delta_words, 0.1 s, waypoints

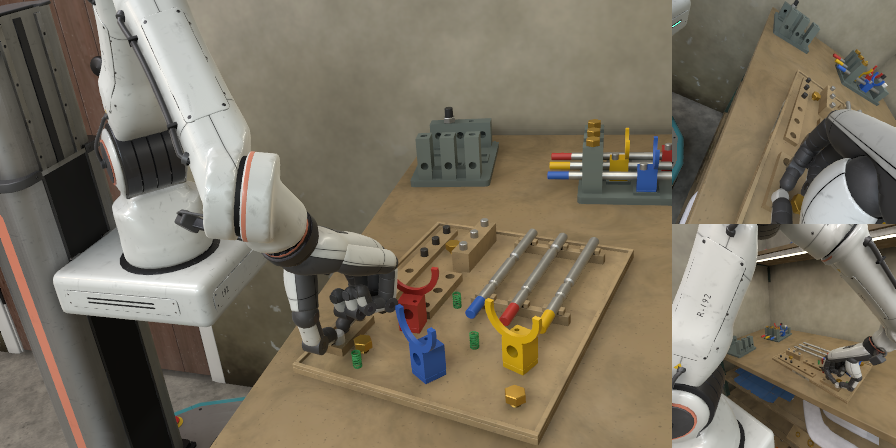R -62 516 759, 0 100 0, 60 0 80, 1, tips 24 49 154, 26 81 157, 9 62 100, -14 58 88, -31 57 80. Base. Camera 541, -6 42 90, 99 13 0

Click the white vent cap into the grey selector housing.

R right 3 up 36 away 7 close 1t501505498i501496499m500500499r500501499l500500500 B500500500
